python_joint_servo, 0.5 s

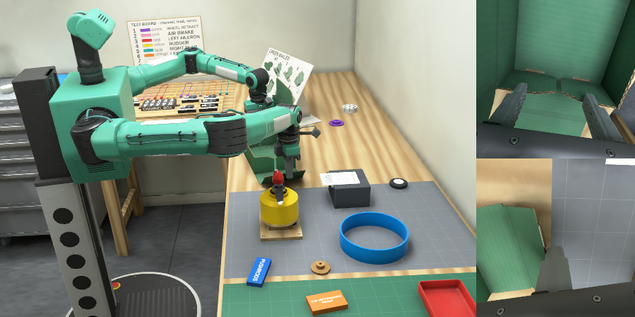R joints 98 30 -108 87 -82 77 -127, 645 -147 61, -1 -1 -100, 6 -100 1, 0. L joints 92 43 -95 97 90 -86 -32, 616 220 81, 1 1 -100, -100 -7 -1, 71. Torso joints 607. Base. Camera 346 -1496 809, 9 89 -44, 99 -13 -7
right.servo_j([1.717, 0.516, -1.882, 1.527, -1.434, 1.351, -2.224])
right.gripper.move(0.000)
left.servo_j([1.602, 0.743, -1.656, 1.689, 1.572, -1.505, -0.553])
left.gripper.move(0.071)
torso.move(0.607)
base.move(0.000, 0.000, 0.000)

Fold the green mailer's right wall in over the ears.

right.servo_j([1.738, 0.445, -1.871, 1.508, -1.411, 1.350, -2.176])
left.servo_j([1.587, 0.742, -1.663, 1.686, 1.568, -1.492, -0.556])
left.gripper.move(0.072)
